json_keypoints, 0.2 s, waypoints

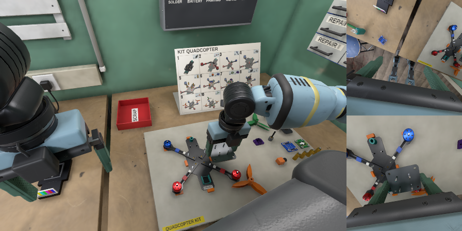R 390 -317 909, 0 0 -100, -22 -98 0, 81. L 360 68 1097, 0 0 -100, 0 -100 0, 110. Base. Head -25 43. Camera 163 -35 1369, 66 -31 -68, -42 -91 0
{"right": {"points": [389.3, -316.8, 1029.4, 400.4, -268.0, 909.3, 378.7, -366.5, 909.6]}, "left": {"points": [359.2, 67.8, 1216.9, 359.6, 2.8, 1096.8, 359.4, 132.8, 1096.9]}, "base": [0.0, 0.0, 0.000], "head": [-0.435, 0.752]}

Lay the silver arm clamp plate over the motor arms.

{"right": {"points": [412.7, -274.5, 1013.2, 423.6, -229.7, 893.4, 403.3, -318.2, 892.9]}, "left": {"points": [359.2, 67.9, 1216.9, 359.6, 2.9, 1097.0, 359.4, 132.9, 1096.9]}, "base": [0.1, 0.0, 0.000]}
